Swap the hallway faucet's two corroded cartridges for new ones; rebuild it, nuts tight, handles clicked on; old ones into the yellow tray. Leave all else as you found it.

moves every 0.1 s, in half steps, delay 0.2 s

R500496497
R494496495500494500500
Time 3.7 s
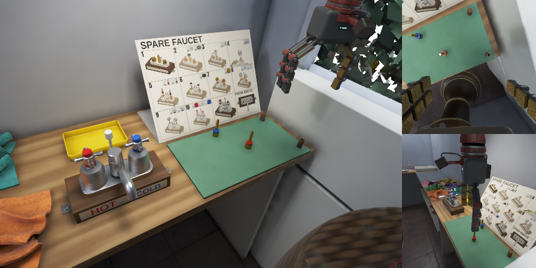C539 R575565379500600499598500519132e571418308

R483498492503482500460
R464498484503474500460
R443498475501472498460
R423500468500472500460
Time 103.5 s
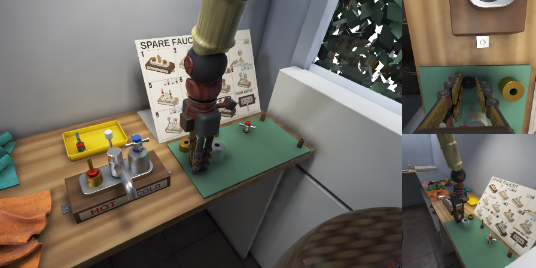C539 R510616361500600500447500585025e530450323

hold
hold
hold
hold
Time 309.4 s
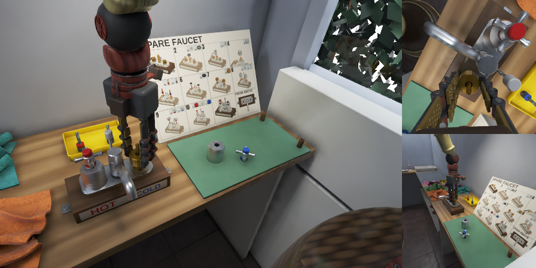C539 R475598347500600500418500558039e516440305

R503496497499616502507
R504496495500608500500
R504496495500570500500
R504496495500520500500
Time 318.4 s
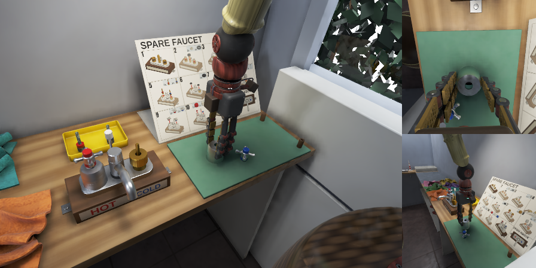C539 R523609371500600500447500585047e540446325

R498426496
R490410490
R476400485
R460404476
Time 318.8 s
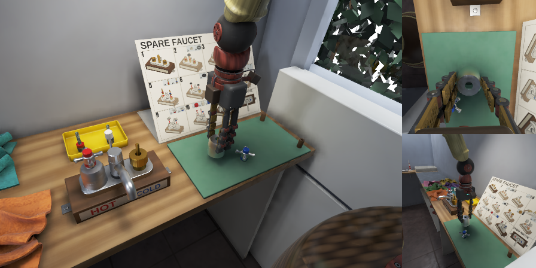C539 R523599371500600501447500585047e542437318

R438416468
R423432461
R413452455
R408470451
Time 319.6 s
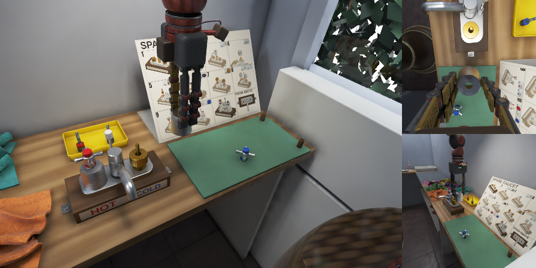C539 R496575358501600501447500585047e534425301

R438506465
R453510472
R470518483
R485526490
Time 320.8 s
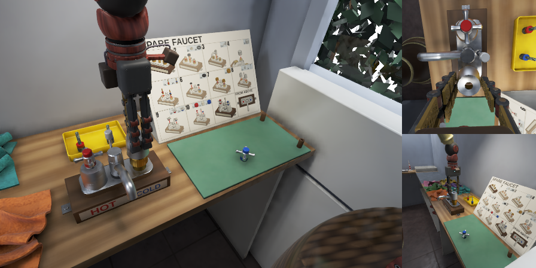C539 R475585347500600500447500585047e521432300

R505504494509500505500
R508504491511500506500
R506504492508500506500
R504502495
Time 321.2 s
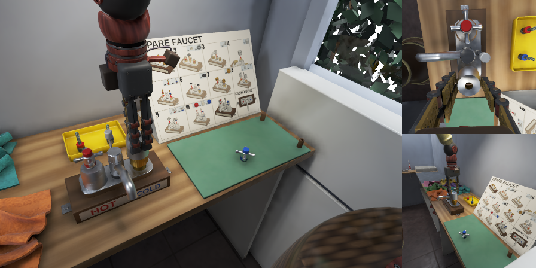C539 R475586347498600504447495585047e522431298

R503504500500500500500
R499500504498500499500
R497500503497500497500
R500502503492500494500
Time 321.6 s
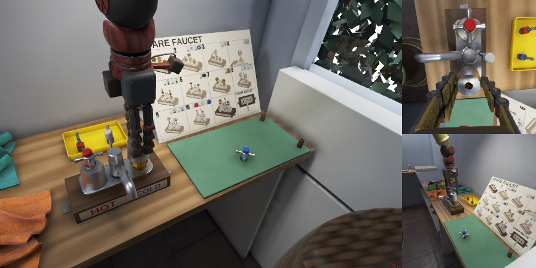C539 R476587346496600507448492585047e522431298

R500504503489500494500
R502502501491500495500
hold
hold
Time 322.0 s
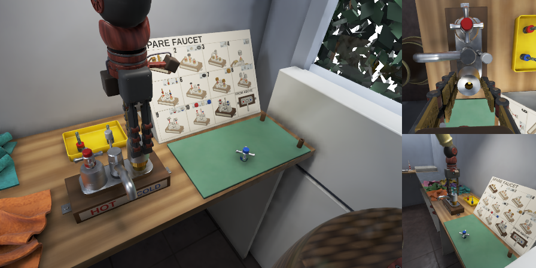C539 R475588347499600501447498585047e520434301

hold
hold
R501510498
R500524500
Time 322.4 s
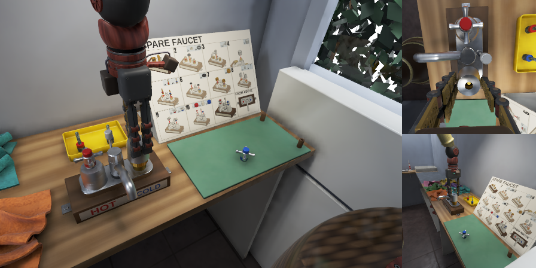C539 R475588347500600500447500585047e519434302

R501532498
R503528500
R504522498
R504514498
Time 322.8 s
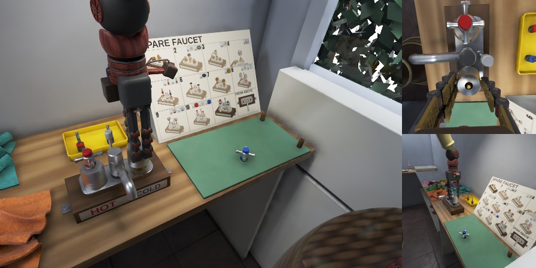C539 R475594348500600499447501585047e517438304

R503506497
hold
hold
hold
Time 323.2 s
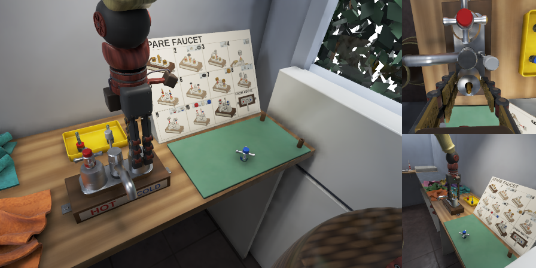C539 R475597347500600500447500585047e516439305

R503498500500500500512
hold
hold
hold
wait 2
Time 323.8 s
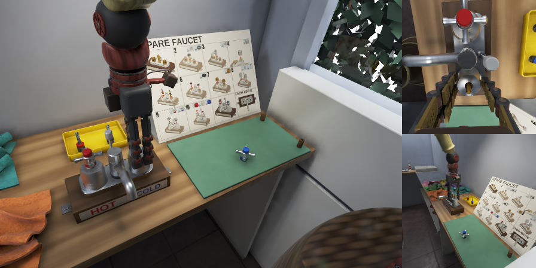C539 R475597348500600500447500585050e516440305

hold
R503496497
hold
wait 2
R501478498
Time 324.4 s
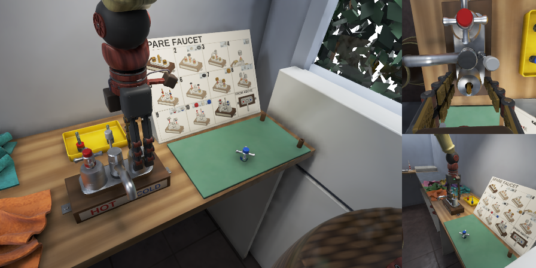C539 R475597347500600500447500585059e516440305

R501458498
R501444498
R507446498
R513458500
R523474506
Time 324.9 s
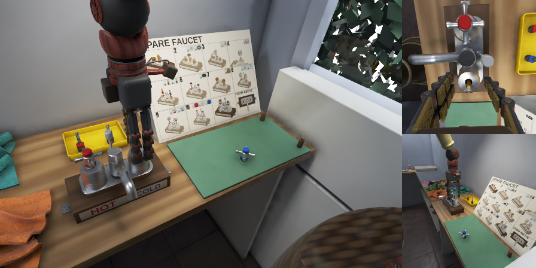C539 R475589347500600500447500585059e519434302

R546494514
R566506523
R587514526
R597516530
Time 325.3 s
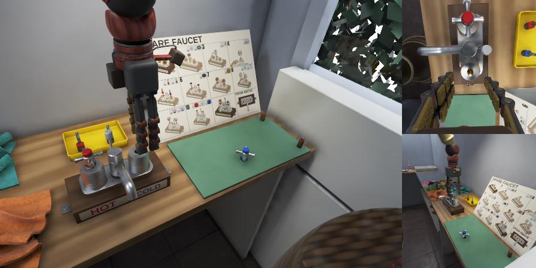C539 R481586350500600500447500585059e524432303

R601520531
R603522532
R602522533
R601520531
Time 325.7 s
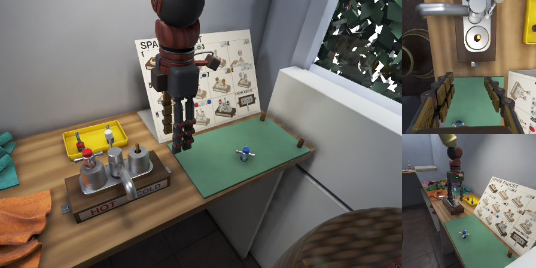C539 R501590356499600499447500585059e533432308

R601522531
R601524531
R599524531
R591522530
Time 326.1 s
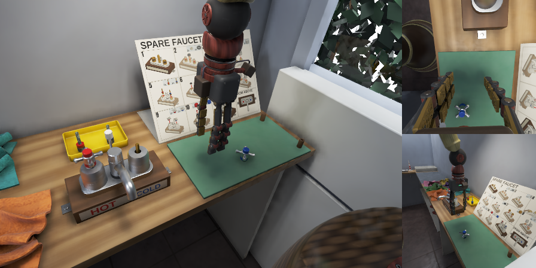C539 R521595363499600499447500585059e543435315

R579520526
R568518521
R554516516
R540514511
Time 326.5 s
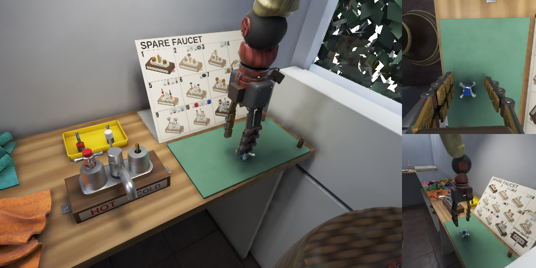C539 R537600368499600499447500585059e550437320

R522506505
hold
hold
hold
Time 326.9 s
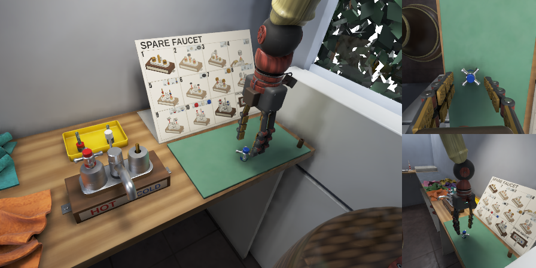C539 R545603371499600499447500585059e555440323

hold
hold
R501512498
R501528498
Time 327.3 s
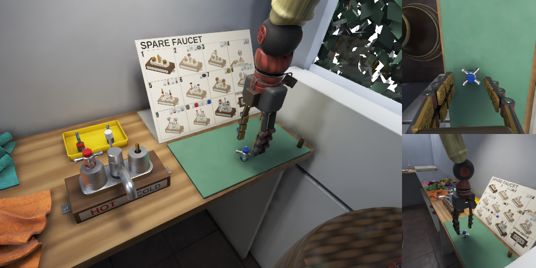C539 R545603371500600500447500585059e554440323

R501538498
R500538500
R501530498
R503522497503500500464
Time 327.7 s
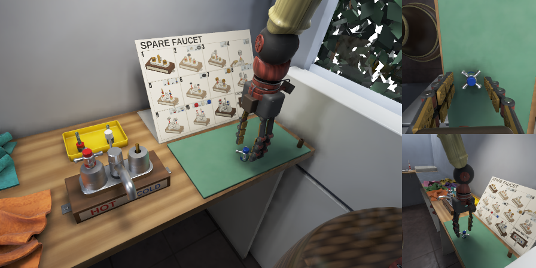C539 R545608371500600499447501585059e554444326

R503510497
R503502497
hold
hold
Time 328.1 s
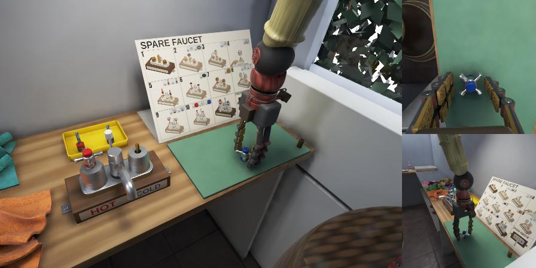C539 R545614371500600500447500585059e553448328

hold
hold
hold
hold
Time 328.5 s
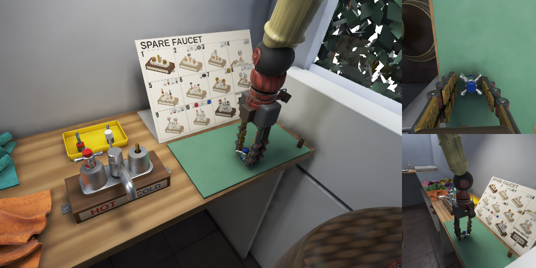C539 R545614371500600501447500585039e553448328

hold
hold
R500478497500496500500
R494458495500490500500
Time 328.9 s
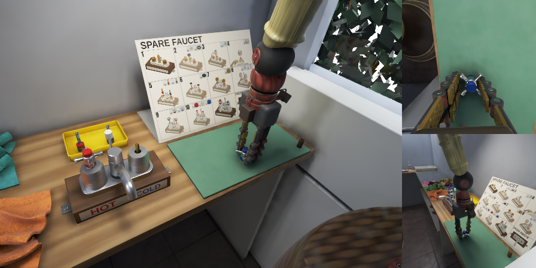C539 R545614371500600501447500585035e553448328

R472442487500480500500
R449438477497472500500
R425438472500470500500
R410440468499472502500
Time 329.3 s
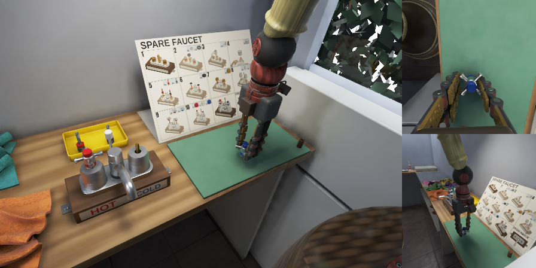C539 R543607370500600501441500581034e552442324

R402444465499474502500
R402448465499476502500
R402452465499476502500
R402454462499478502500
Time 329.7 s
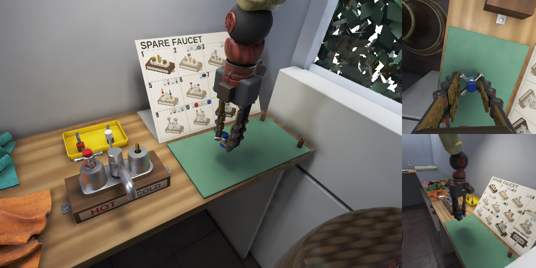C539 R525595364501600501426500568034e544434314

R401456461499478502500
R399458462499476502500
R400462465499476502500
R404468466499476502500
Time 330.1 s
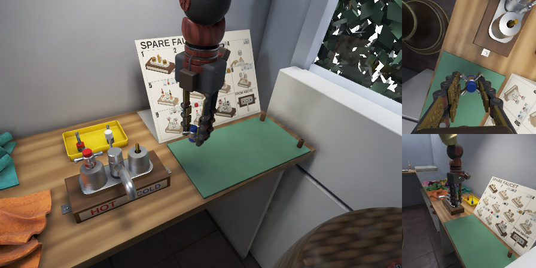C539 R502585356501600501415500553034e533429303

R414478469497474503500
R427488472497474503500
R450502480499474502500
R467512486499476502500
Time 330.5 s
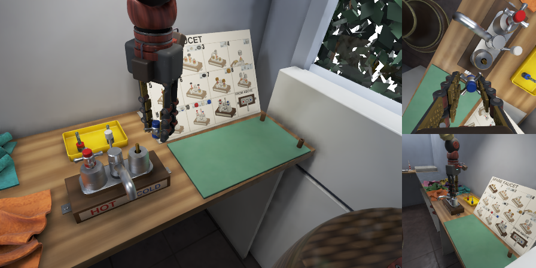C539 R483580349501600500407500536034e525428299

R485510493499484502500
hold
R504496498
hold
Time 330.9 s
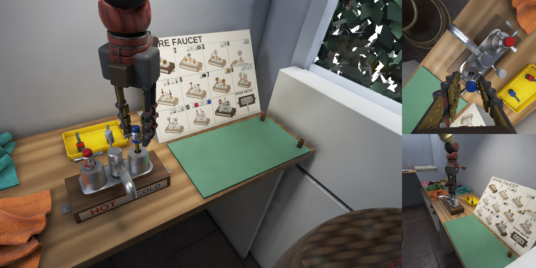C539 R476582347500600500403500523034e522430299

hold
hold
R501498498
R501502498
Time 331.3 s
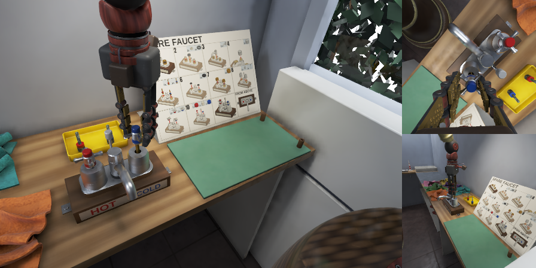C539 R476582347500600500403500523034e522430299

R503504497502500501500
R504504498
R504504498
R503504500
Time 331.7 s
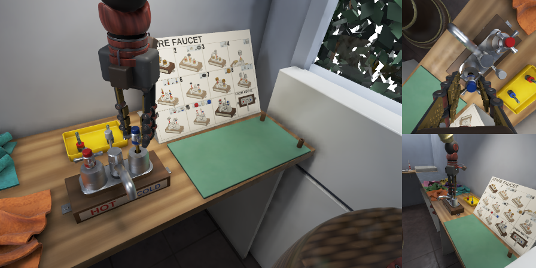C539 R476583347500600500403500523034e522431300

R501504498
R501504498
R503506497
R504506498
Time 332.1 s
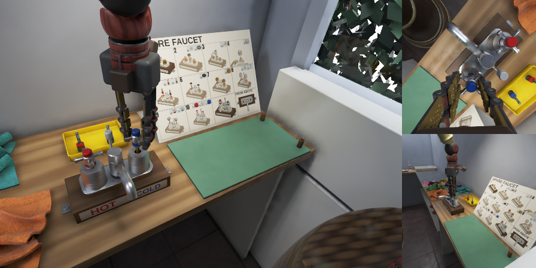C539 R476585347500600500403500523034e521431300

R504506498
R504506498
R501506498
R501506498
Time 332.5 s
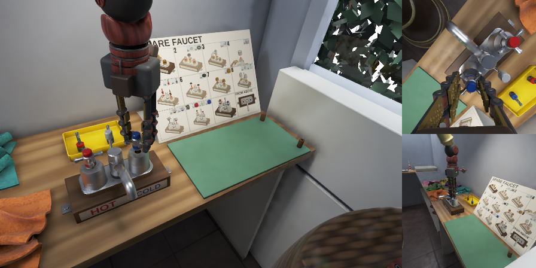C539 R476587347500600500403500523034e521433301

R501504498
hold
R504496498
hold
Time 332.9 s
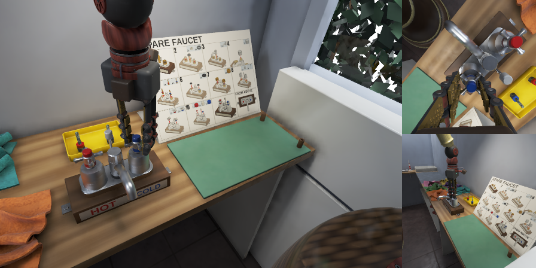C539 R476588347500600500403500523034e520434302

hold
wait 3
R501502498
R501508498
R503512497
